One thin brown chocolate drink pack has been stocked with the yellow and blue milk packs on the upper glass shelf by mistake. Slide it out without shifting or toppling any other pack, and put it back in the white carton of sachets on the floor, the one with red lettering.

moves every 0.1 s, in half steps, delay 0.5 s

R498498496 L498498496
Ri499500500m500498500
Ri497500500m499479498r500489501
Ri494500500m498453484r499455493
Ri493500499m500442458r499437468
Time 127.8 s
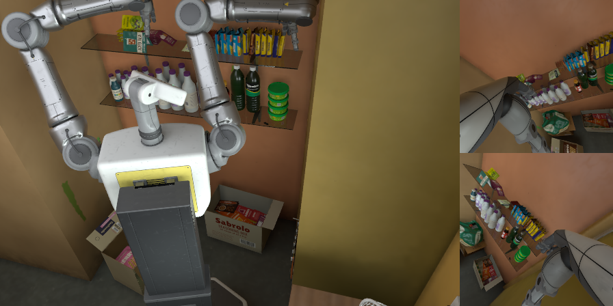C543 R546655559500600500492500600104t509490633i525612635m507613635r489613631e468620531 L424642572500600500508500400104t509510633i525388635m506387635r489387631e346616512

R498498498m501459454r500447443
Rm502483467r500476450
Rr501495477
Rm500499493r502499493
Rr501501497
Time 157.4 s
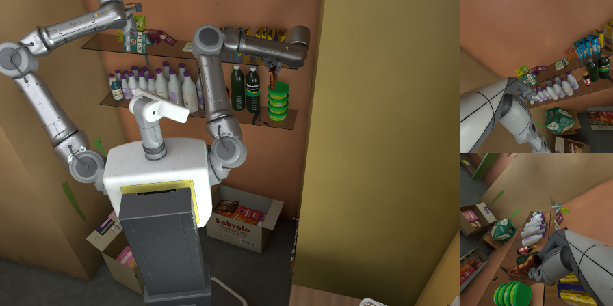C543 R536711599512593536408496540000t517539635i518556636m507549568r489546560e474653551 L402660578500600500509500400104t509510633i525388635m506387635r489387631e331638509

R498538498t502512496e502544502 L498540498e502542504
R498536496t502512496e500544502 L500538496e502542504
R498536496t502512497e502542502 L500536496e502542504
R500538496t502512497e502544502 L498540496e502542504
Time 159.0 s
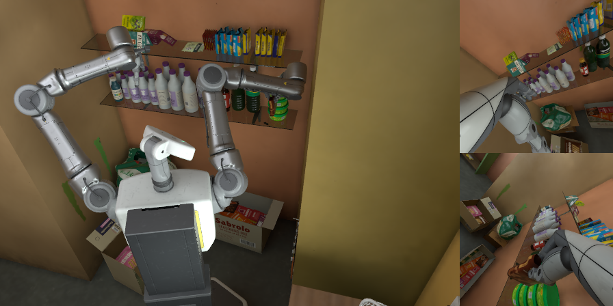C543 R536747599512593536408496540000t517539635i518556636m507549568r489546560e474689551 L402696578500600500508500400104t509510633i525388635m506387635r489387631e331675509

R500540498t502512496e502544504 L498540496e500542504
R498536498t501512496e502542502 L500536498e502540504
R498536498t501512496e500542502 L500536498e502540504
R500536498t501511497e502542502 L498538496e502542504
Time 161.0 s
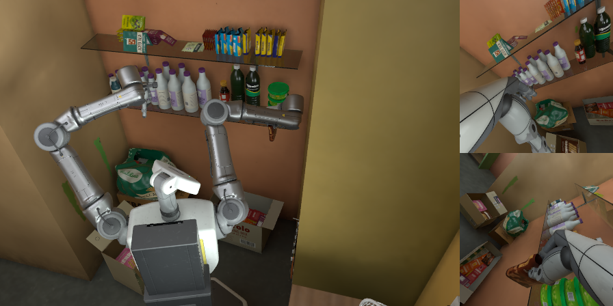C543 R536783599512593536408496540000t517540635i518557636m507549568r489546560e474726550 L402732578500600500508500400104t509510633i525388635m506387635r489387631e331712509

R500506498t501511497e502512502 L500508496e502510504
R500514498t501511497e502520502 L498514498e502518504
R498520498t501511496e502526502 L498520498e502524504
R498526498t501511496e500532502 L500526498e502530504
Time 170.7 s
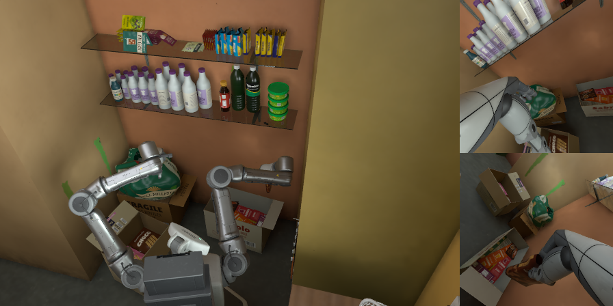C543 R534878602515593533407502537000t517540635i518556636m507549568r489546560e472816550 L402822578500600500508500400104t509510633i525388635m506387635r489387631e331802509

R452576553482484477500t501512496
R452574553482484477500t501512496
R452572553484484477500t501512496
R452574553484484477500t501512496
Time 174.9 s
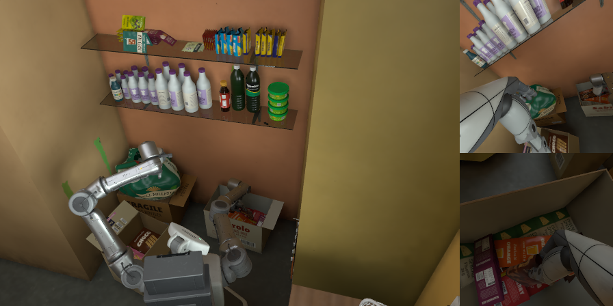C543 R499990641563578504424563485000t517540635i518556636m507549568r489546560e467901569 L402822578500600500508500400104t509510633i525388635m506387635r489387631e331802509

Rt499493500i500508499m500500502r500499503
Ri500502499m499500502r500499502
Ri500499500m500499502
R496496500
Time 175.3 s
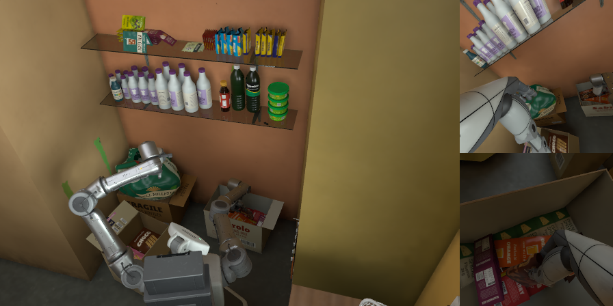C543 R499990641563578504424563485000t516538634i517560636m507547573r489545564e467902569 L402822578500600500508500400104t509510633i525388635m506387635r489387631e331802509

R484494499t500501500m500499501
R472490498i500498500
R464486499
R468476500t499496500i499503500e486484501
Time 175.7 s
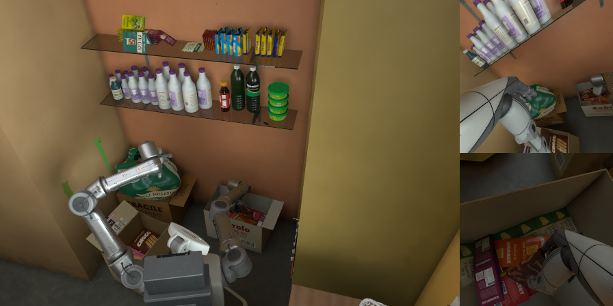C543 R499990641563578504424563485020t515526634i516576635m507548578r489543571e467901569 L402822578500600500508500400104t509510633i525388635m506387635r489387631e331802509

R480460498t499492500i500508500e486464503
R490440499t498489500i500512500e486452505
R496420500t498490500i500511500e484438503
R498408498i500506500e486428503
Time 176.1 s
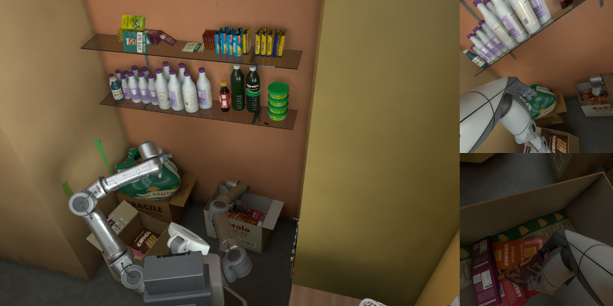C543 R496989641563578504424563485019t515526634i516576635m507547580r489543571e465901568 L402822578500600500508500400104t509510633i525388635m506387635r489387631e331802509

R500400498i500502500
R502398498
R502402500
R500412498i500499500
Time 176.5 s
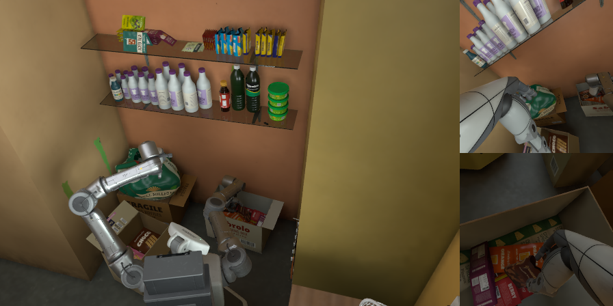C543 R491981641563578505424563485030t513520634i516583636m507547580r489543571e460893568 L402822578500600500508500400104t509510633i525388635m506387635r489387631e331802509

R500428498
R500444500
R502462500
R500478498
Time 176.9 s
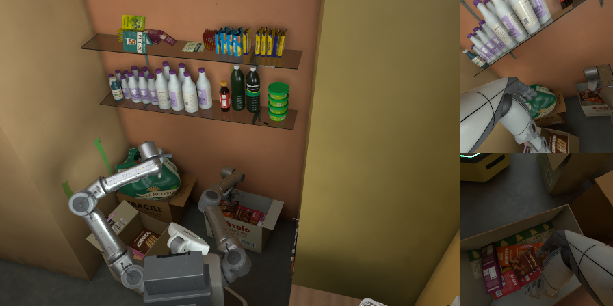C543 R491960641563578505424563485039t512513634i516589636m507547580r489543571e455877568 L402822578500600500508500400104t509510633i525388635m506387635r489387631e331802509

hold
hold
hold
hold
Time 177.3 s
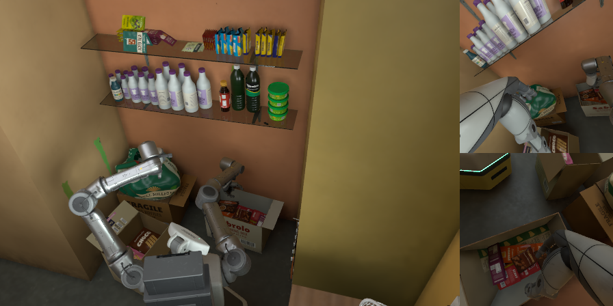C543 R491944641563578505424563485039t512513634i516588636m507547580r489543571e453869566 L402822578500600500508500400104t509510633i525388635m506387635r489387631e331802509

hold
hold
hold
hold
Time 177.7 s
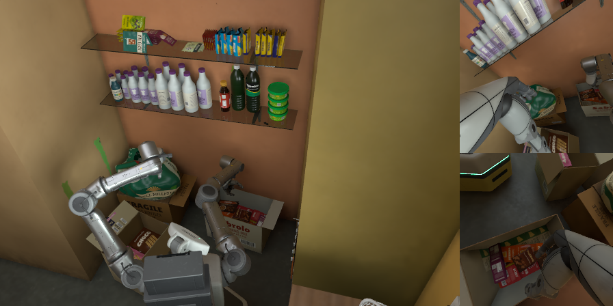C543 R491942641563578504424563485039t512513634i516588636m507547580r489543571e453867566 L402822578500600500508500400104t509510633i525388635m506387635r489387631e331802509

hold
hold
hold
hold
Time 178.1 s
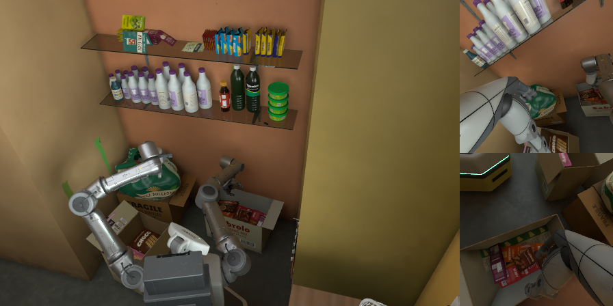C543 R491942641563578504424563485039t512513634i516588636m507547580r489543571e453867566 L402822578500600500508500400104t509510633i525388635m506387635r489387631e331802509

hold
hold
hold
hold
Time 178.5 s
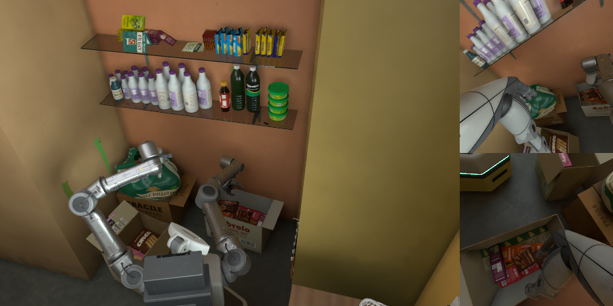C543 R491942641563578504424563485039t512513634i516588636m507547580r489543571e453867566 L402822578500600500508500400104t509510633i525388635m506387635r489387631e331802509

done
